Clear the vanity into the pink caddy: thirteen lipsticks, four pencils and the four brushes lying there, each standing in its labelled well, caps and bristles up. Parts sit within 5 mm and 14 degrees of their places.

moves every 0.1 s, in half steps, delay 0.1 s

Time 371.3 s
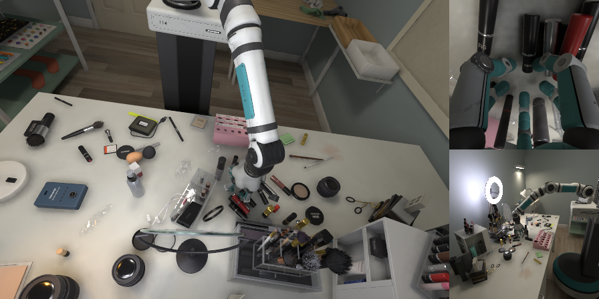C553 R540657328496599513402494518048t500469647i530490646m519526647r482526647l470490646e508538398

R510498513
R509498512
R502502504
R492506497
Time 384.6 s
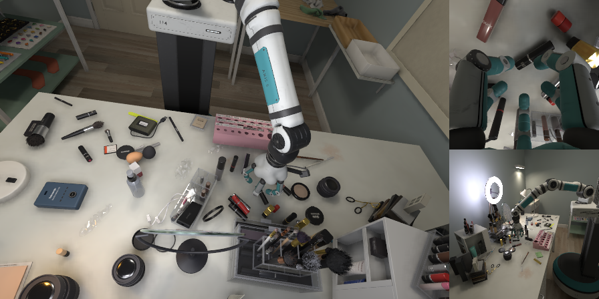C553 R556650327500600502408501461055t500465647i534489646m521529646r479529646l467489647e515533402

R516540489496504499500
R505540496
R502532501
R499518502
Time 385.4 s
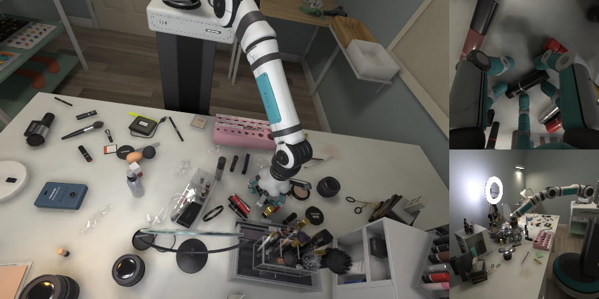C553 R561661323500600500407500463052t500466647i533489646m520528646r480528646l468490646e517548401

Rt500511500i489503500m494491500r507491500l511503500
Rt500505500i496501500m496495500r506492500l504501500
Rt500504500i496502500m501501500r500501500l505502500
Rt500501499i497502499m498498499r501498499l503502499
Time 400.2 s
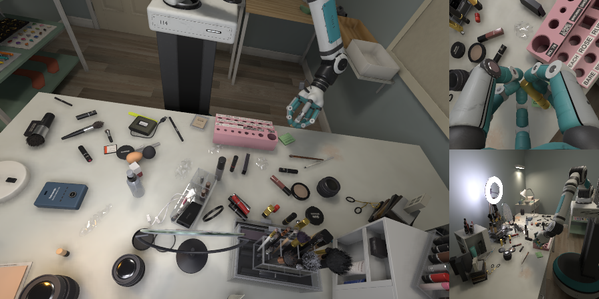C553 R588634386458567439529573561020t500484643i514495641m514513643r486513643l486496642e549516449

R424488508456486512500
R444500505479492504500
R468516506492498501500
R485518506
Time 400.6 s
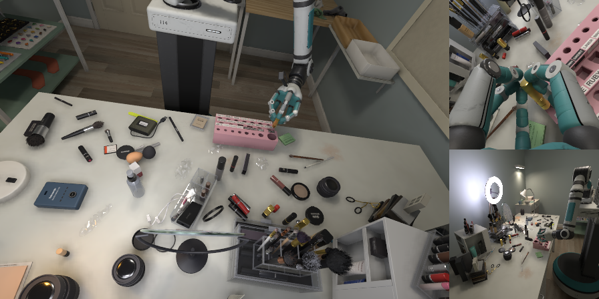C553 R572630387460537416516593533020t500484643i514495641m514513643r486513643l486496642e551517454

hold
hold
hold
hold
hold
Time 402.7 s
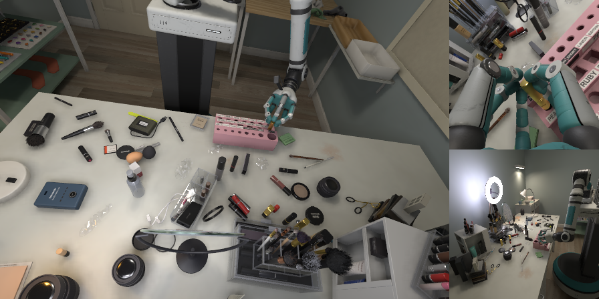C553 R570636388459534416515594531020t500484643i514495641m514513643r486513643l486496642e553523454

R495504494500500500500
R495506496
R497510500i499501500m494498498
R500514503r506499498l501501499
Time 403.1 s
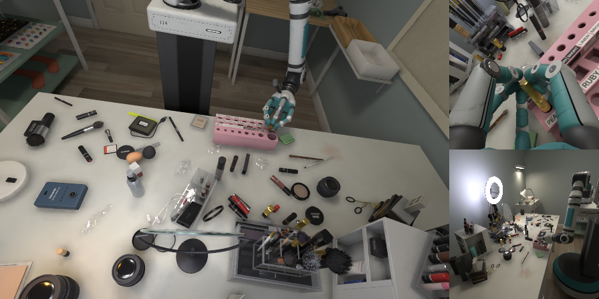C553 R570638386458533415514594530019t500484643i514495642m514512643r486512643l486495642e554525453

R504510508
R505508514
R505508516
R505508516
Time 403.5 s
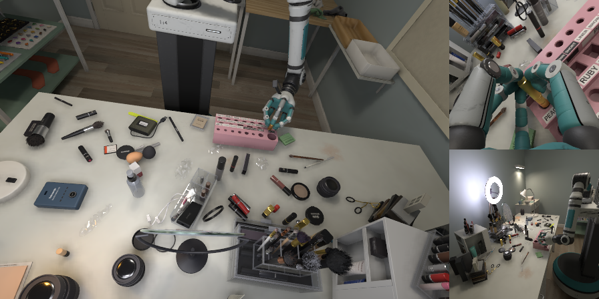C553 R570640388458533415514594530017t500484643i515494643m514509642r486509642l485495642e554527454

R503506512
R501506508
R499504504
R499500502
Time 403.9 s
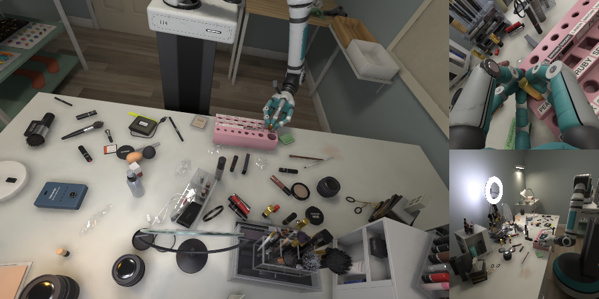C553 R572642390458533415514594530018t500484643i515496642m514511643r486511643l485496642e555528455

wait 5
Rt500499500m495499498r505499498
Rt500495502i502498501m498502500r502502500l497498501
Rt500490503i509496503m502508502r498508502l491496503
Rt500487503i514495504m505512503r495512503l487495504
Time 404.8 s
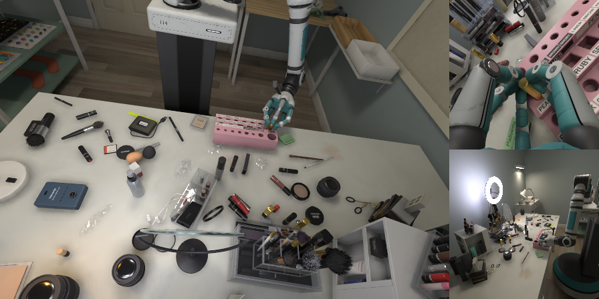C553 R572642391458533415514594530020t500483643i515496642m514512643r486512643l485496642e556529455

Rt500490502m504511503r496511503l489496503
Rm502508502r498508502l493498502
Rm500503501r500503501
Rr500503501
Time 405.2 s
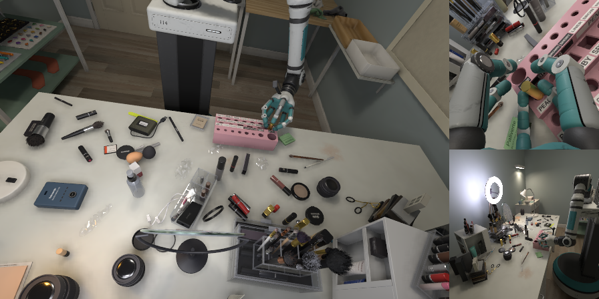C553 R572642391458533415514594530043t500470646i528491646m518524646r482522646l472491646e556529455

hold
Rr499503501
hold
Rr499504501
hold
R501490508r499504502
R509476522
R506458522r499500500
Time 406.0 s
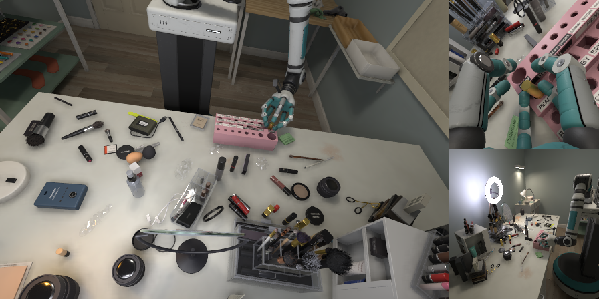C553 R572641392459534415514594530046t500469646i529491646m518525647r482526647l471491647e555528456

R492444511i501499500m500501500
R472442491499508494500t500499500i502499500m501501500l498499500
R456450469498518486500
R435458451495534474500
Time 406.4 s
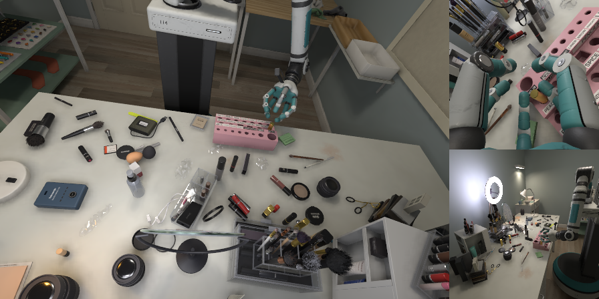C553 R569629393456535417519594529047t500469646i530490646m518525647r481526647l470490647e552518457

R415464441492550464500
R400468437487560458500
R393470439482566454500
R391472445479572454500
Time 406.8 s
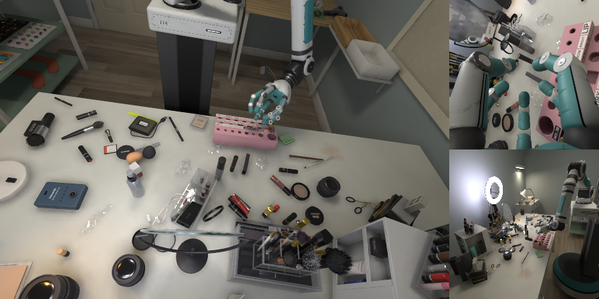C553 R549622380439544435553585508047t500468646i531490646m519526647r481526647l469490647e543508446

R391476453476576455500
R390484457474576458500
R389492464472578461500
R388500469470580463500
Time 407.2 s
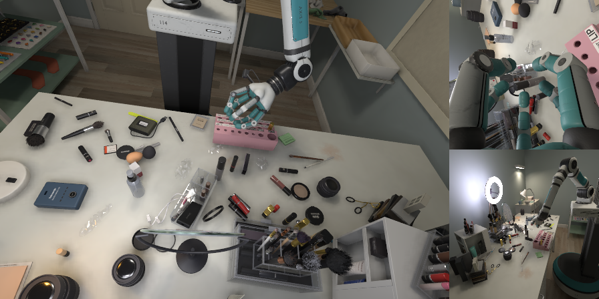C553 R524619370427559465568559457047t500468646i531490646m519526647r481526647l469490647e528499433

R389506474471580466500
R388512479470580470500
R389518484469582474500
R391522488470582477500
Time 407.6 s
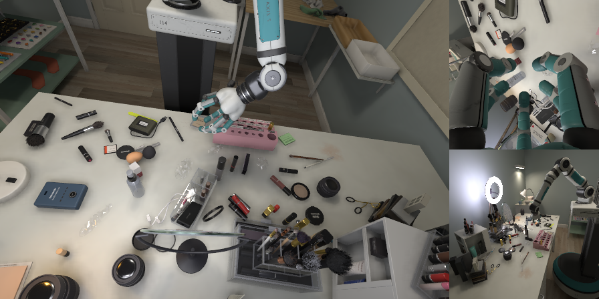C553 R500622365432573496537529412047t500468646i531490646m519526647r481526647l469490647e511496422

R392524491468582479500
R392526494469584482500
R392526497469586484500
R393528499470586487500
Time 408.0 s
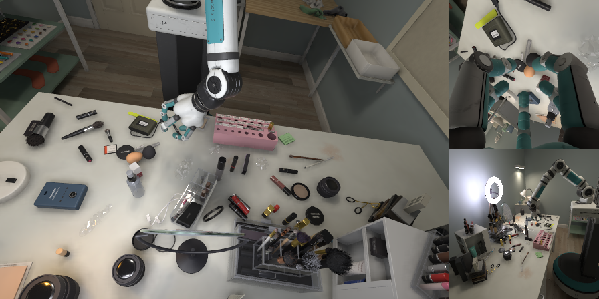C553 R477628363449584517476505403047t500468646i531490646m519526647r481526647l469490647e494495414

R393530502471586488500
R391530505472586491500
R390530510472586494500
R389530514475586496500
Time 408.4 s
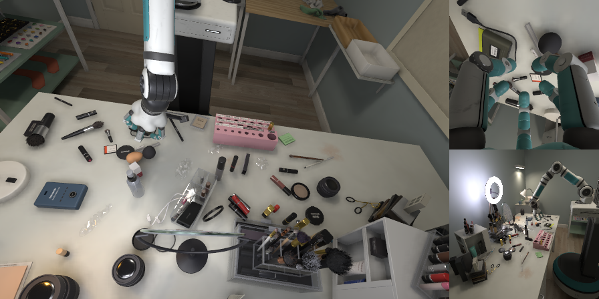C553 R453635363471592525421491440047t500468646i531490646m519526647r481526647l469490647e475496410

R387530517477588498500
R386528522477588498500
R385524526476588499500
R383524532479588502500
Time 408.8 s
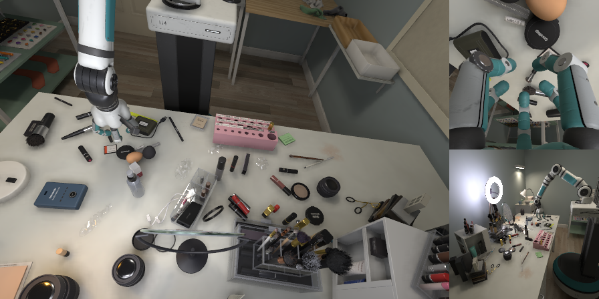C553 R429642367490597521401488506047t500468646i531490646m519526647r481526647l469490647e455498410

R384522538480586503500
R385520543480584503500
R385518549482582504500
R393516552485576504500
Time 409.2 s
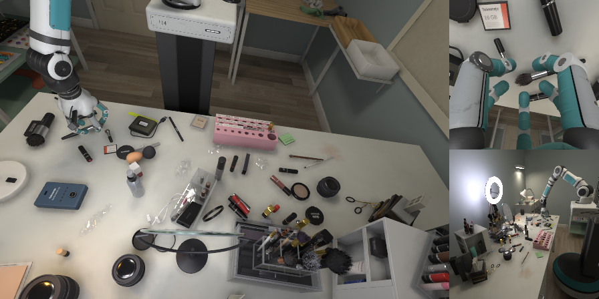C553 R403648375499600510427493568047t500468646i531490646m519526647r481526647l469490647e436501416

R402514554486570502500
R420512547490552503500
R444508535495528504500
R467504520498512503500
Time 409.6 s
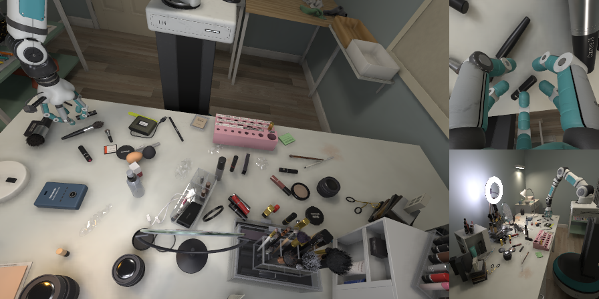C553 R383651385501600501465499594047t500468646i531490646m519526647r481526647l469490647e423503425

hold
R500498503
hold
hold
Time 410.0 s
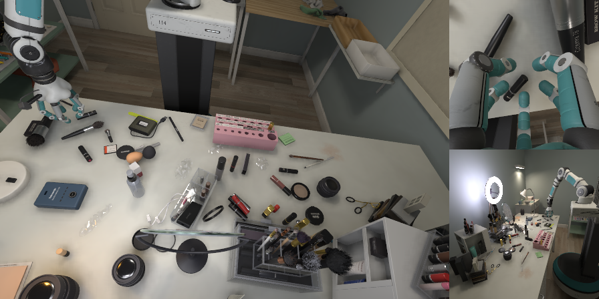C553 R380651387500600500468500595047t500468646i531490646m519526647r481526647l469490647e420504426

hold
hold
R504498501
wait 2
R500500503
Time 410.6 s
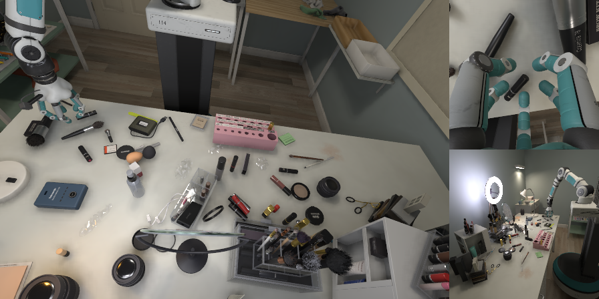C553 R380651387500600500468499595047t500468646i531490646m519526647r481526647l469490647e420504426

R496506512
R493512522498498499500
R494524521
R499534512
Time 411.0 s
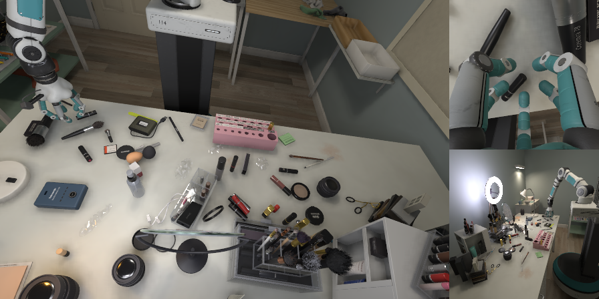C553 R379653389500600500468500595047t500468646i531490646m519526647r481526647l469490647e419505427

R501536506
R500530503
R500516503
R502504501
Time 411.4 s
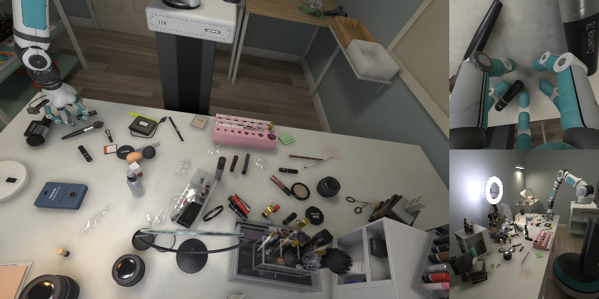C553 R379661390500600500467500594047t500468646i530490646m519525646r481525647l469490647e416510425

Rt500503500i497501500m498498500r502498500l503501500
Rt500506500i494502500m496495500r504495500l506502500
Rt500509500i491503500m494492500r506492500l509503500
Rt500511500i490503500m493491500r507491500l511504500
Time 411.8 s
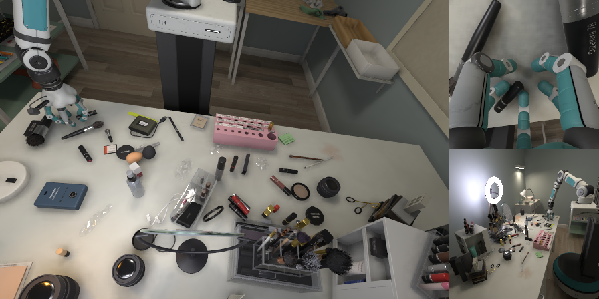C553 R379661390500600500467500595042t500471646i528491646m517524646r483524646l472491646e416510425

Rt500500499i499500499m499499499r501499499l501501499
Rt500500498i497501497m498498497r502497497l504502497
Rt500502497i494502495m497495495r503493495l507503495
Rt500505498i493503496m496494496r504492496l508504496
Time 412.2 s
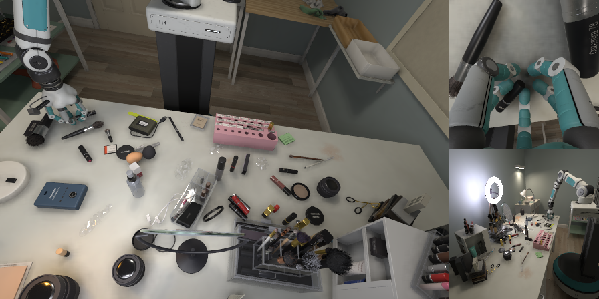C553 R379661390500600500467500594029t500477645i522493645m512518645r487520645l477492646e416510425

Ri494502498r504492497l507504497
hold
hold
hold
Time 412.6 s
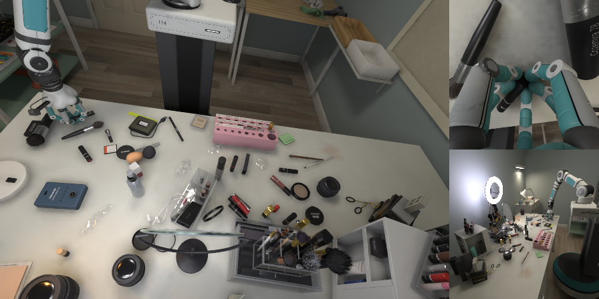C553 R379661390500600500467500595018t500482643i514495642m509512641r492517643l483491643e416511425

R502482501r499494498
R502464501
R499450504
R501446508
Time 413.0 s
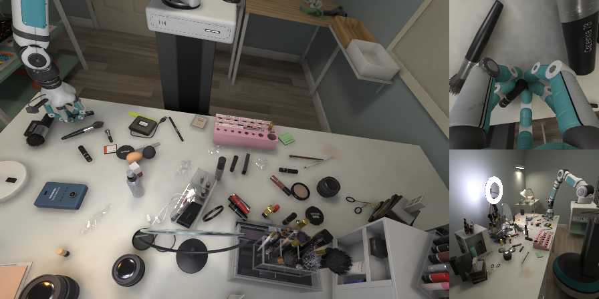C553 R379658390500600500467500595018t500482643i514496642m509512641r493517643l483490644e417508426

R512458504501490498500
R532476497505478496500
R560488483511460496500
R587492478515442494500
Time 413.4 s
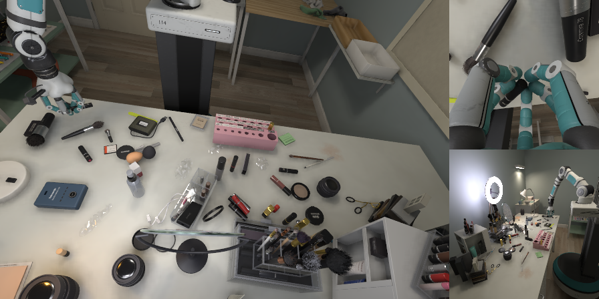C553 R382649391501600501460499592018t500482643i514496642m509512641r493517643l483490644e421501428

R607494478518428493500
R617492481520420493500
R618492486523416492500
R613490493523414492500
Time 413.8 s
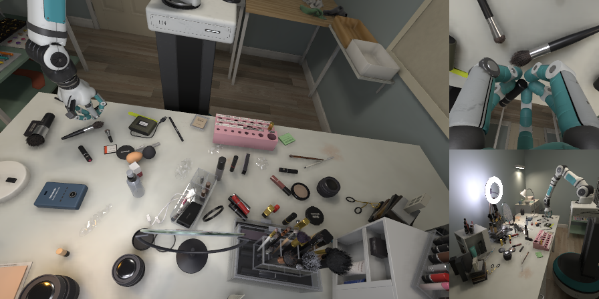C553 R404648386501599516419492558018t500482643i514496642m509512641r493517643l483490644e433499420

R607490501526414492500
R601488506526416492500
R596486509528416493500
R590484513529416494500
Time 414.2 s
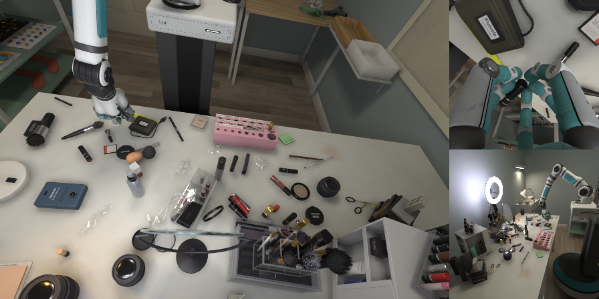C553 R428646386490594532401491494018t500482643i514496642m509512641r493517643l483490643e450498412

R582482514529418494500
R576480515530418497500
R572480517531416498500
R568478516534418501500
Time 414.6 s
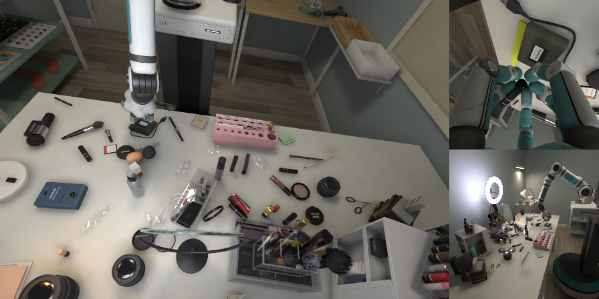C553 R446642389468586539425502434018t500482643i514496642m509512641r493517643l483490643e469496410

R564474515535418504500
R562474511534418505500
R558472509534420508500
R555470507537420510500
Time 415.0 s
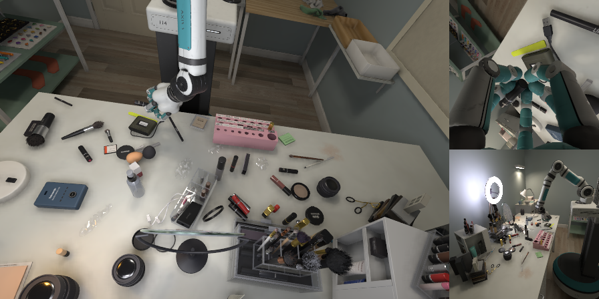C553 R460636392442575531480523405018t500482643i514496642m509512641r493517643l483490644e488496412

R555470504538420513500
R557470501535420516500
R558470499536422519500
R561470496536422522500
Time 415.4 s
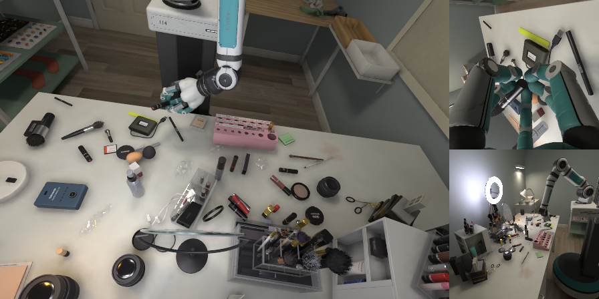C553 R473629392422562507533550420018t500482643i514496642m509512641r493517643l483490644e505495419

R563472493536422525500
R568472493534424528500
R572472494533424532500
R578474493531424536500
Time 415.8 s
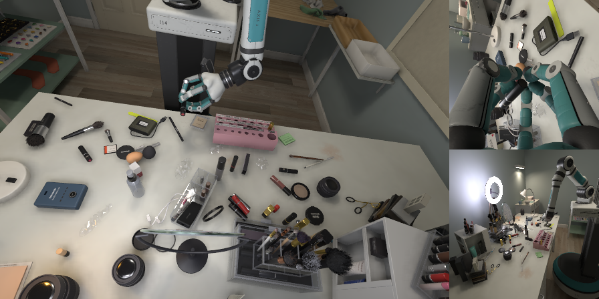C553 R487623389417549473556576466018t500482643i514496642m509512641r493517643l483490644e519495428

R581478496531426538500
R584482498529426542500
R588486499528426543500
R590492503525428546500
